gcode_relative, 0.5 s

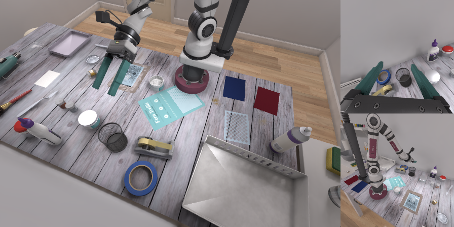R 363 -182 258, 89 -8 -45, -27 -89 -37, 80. Camera 565 84 584, -50 -17 -85, -35 94 2

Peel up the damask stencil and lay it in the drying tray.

G91 G1 X-40.3 Y-49.1 Z-41.7 A5.6 B10.9 C-14.5 S80.0
